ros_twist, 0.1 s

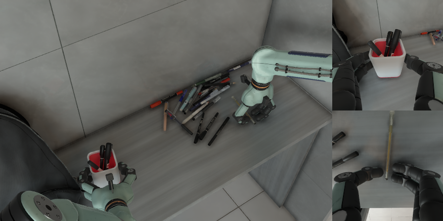R 648 -434 3, -1 0 -100, -8 -100 0, 18, tips 0 -21 158, 15 20 160, -15 19 160. L 692 120 72, 89 -22 -41, -24 -97 0, 77, tips 0 51 176, 15 -49 178, -15 -49 178. Camera 61 307 1105, 54 -35 -76, -54 -84 0

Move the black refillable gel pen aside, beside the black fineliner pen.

right_twist: {linear: {x: 0.000, y: 0.000, z: 0.000}, angular: {x: 0.00, y: 0.00, z: 0.00}}
right_gripper: {position: 0.020}
right_thumb: {thumb_x: 0.000, thumb_y: 0.000, thumb_z: 0.000}
right_index: {index_x: 0.000, index_y: 0.000, index_z: 0.000}
right_middle: {middle_x: 0.000, middle_y: 0.000, middle_z: 0.000}
left_twist: {linear: {x: 0.000, y: 0.000, z: 0.000}, angular: {x: 0.00, y: 0.00, z: 0.00}}
left_gripper: {position: 0.063}
left_thumb: {thumb_x: 0.000, thumb_y: 0.000, thumb_z: 0.000}
left_index: {index_x: 0.000, index_y: 0.000, index_z: 0.000}
left_middle: {middle_x: 0.000, middle_y: 0.000, middle_z: 0.000}
